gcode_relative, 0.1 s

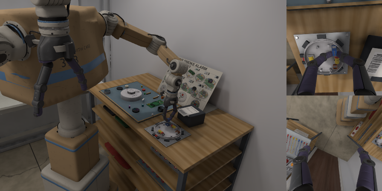R 292 -289 463, 0 0 -100, 0 100 0, 126, tips 0 -74 146, 0 74 147. L 366 366 54, -1 0 -100, 46 89 0, 6, tips 0 13 145, 0 -10 146. Base. Camera 657 -624 707, -37 81 -45, 90 44 5

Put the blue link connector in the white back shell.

T1 G91 G1 X-0.5 Y0.4 Z0.2
T2 G91 G1 X-0.1 Y0.0 Z-1.1 A-0.1 B-0.1 C0.0 S0.0
